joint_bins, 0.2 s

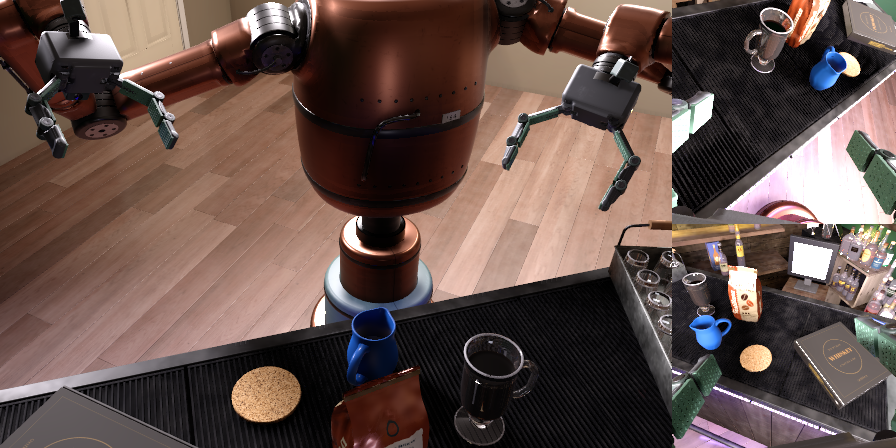R joints -18 66 64 109 -81 78 -35, 414 -539 346, 85 23 -47, 39 -87 28, 138. L joints 58 57 -31 113 -95 67 12, 540 44 243, 40 -64 -65, -78 -61 13, 138. Torso joints 490. Camera 1168 -486 737, -77 24 -59, 31 95 -1

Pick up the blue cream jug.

128 128 128 128 128 128 128 255 146 110 110 137 92 141 178 243 128
